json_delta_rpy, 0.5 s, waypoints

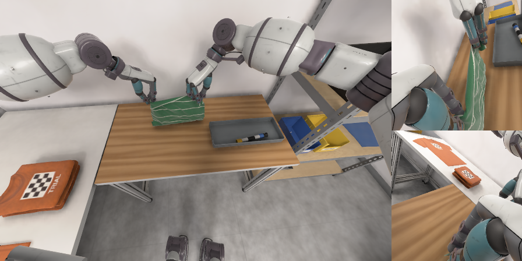R 656 56 1006, -3 0 -100, -55 84 2, 0, tips 20 49 153, 30 62 155, 6 62 156. L 625 279 1000, -12 -1 -99, -74 66 8, 0, tips 20 -51 153, 31 -68 156, 6 -57 153. Camera 187 9 1433, 57 7 -82, 13 -99 0

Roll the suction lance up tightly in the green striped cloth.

{"right": {"position": {"x": -60.2, "y": -11.1, "z": -63.0}, "rotation": {"roll": -0.3, "pitch": 3.0, "yaw": 5.3}, "thumb": {"thumb_x": 3.5, "thumb_y": 17.4, "thumb_z": -6.1}, "index": {"index_x": -1.0, "index_y": -11.7, "index_z": -4.3}, "middle": {"middle_x": 0.5, "middle_y": -6.8, "middle_z": -3.4}}, "left": {"position": {"x": -57.2, "y": -9.9, "z": -60.1}, "rotation": {"roll": 0.4, "pitch": 6.4, "yaw": 8.8}, "thumb": {"thumb_x": 3.4, "thumb_y": -15.6, "thumb_z": -6.1}, "index": {"index_x": -1.4, "index_y": 15.6, "index_z": -5.9}, "middle": {"middle_x": 0.4, "middle_y": 2.2, "middle_z": -2.0}}}
